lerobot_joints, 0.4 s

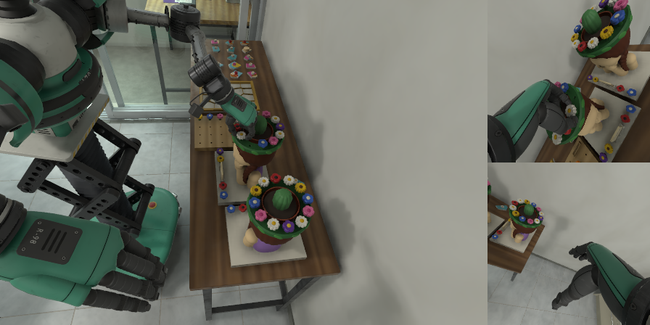R joints 2 71 47 114 79 -103 10, 367 -462 454, 0 0 -100, 100 0 0, 96, tips 15 -12 123, 21 106 124, 4 106 125, -13 107 122, -28 104 102. L joints 83 23 -81 99 45 -85 55, 523 -7 270, 5 19 -98, -96 27 0, 14, tips 15 -27 124, 15 -66 126, 7 -45 63, -10 -42 56, -22 -42 51. Torso joints 315. Base. Camera 510 -557 814, 4 63 -77, 99 6 10
{"right_j1.pos": 2.4, "right_j2.pos": 71.2, "right_j3.pos": 46.8, "right_j4.pos": 114.1, "right_j5.pos": 79.4, "right_j6.pos": -102.6, "right_j7.pos": 10.2, "right_grip.pos": 100, "right_thumb_x.pos": 15.0, "right_thumb_y.pos": -12.0, "right_thumb_z.pos": 123.1, "right_index_x.pos": 21.1, "right_index_y.pos": 105.6, "right_index_z.pos": 124.2, "right_middle_x.pos": 4.0, "right_middle_y.pos": 106.3, "right_middle_z.pos": 125.3, "right_ring_x.pos": -12.5, "right_ring_y.pos": 106.7, "right_ring_z.pos": 121.6, "right_little_x.pos": -28.2, "right_little_y.pos": 104.4, "right_little_z.pos": 102.2, "left_j1.pos": 83.3, "left_j2.pos": 22.7, "left_j3.pos": -81.1, "left_j4.pos": 98.9, "left_j5.pos": 45.0, "left_j6.pos": -85.2, "left_j7.pos": 55.3, "left_grip.pos": 15, "left_thumb_x.pos": 15.4, "left_thumb_y.pos": -26.6, "left_thumb_z.pos": 124.2, "left_index_x.pos": 15.2, "left_index_y.pos": -66.5, "left_index_z.pos": 125.6, "left_middle_x.pos": 6.5, "left_middle_y.pos": -45.0, "left_middle_z.pos": 62.9, "left_ring_x.pos": -10.2, "left_ring_y.pos": -41.7, "left_ring_z.pos": 56.1, "left_little_x.pos": -22.0, "left_little_y.pos": -42.1, "left_little_z.pos": 50.6, "t1.pos": 315.2, "forward.pos": 0.0, "left.pos": 0.0, "turn_left.pos": 0.0}

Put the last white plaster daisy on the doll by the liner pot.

{"right_j1.pos": 2.5, "right_j2.pos": 71.4, "right_j3.pos": 46.9, "right_j4.pos": 114.2, "right_j5.pos": 79.5, "right_j6.pos": -102.7, "right_j7.pos": 10.4, "right_grip.pos": 100, "right_thumb_x.pos": 14.9, "right_thumb_y.pos": -12.0, "right_thumb_z.pos": 123.1, "right_index_x.pos": 21.1, "right_index_y.pos": 105.6, "right_index_z.pos": 124.3, "right_middle_x.pos": 3.9, "right_middle_y.pos": 106.3, "right_middle_z.pos": 125.3, "right_ring_x.pos": -12.6, "right_ring_y.pos": 106.7, "right_ring_z.pos": 121.6, "right_little_x.pos": -28.2, "right_little_y.pos": 104.3, "right_little_z.pos": 102.2, "left_j1.pos": 86.5, "left_j2.pos": 27.7, "left_j3.pos": -78.1, "left_j4.pos": 104.2, "left_j5.pos": 50.2, "left_j6.pos": -87.3, "left_j7.pos": 52.9, "left_grip.pos": 23, "left_thumb_x.pos": 15.4, "left_thumb_y.pos": -21.3, "left_thumb_z.pos": 124.3, "left_index_x.pos": 15.2, "left_index_y.pos": -72.5, "left_index_z.pos": 125.6, "left_middle_x.pos": 6.5, "left_middle_y.pos": -44.0, "left_middle_z.pos": 66.4, "left_ring_x.pos": -10.2, "left_ring_y.pos": -41.0, "left_ring_z.pos": 58.6, "left_little_x.pos": -21.4, "left_little_y.pos": -40.1, "left_little_z.pos": 52.6, "t1.pos": 314.6, "forward.pos": 0.0, "left.pos": -0.2, "turn_left.pos": 0.0}
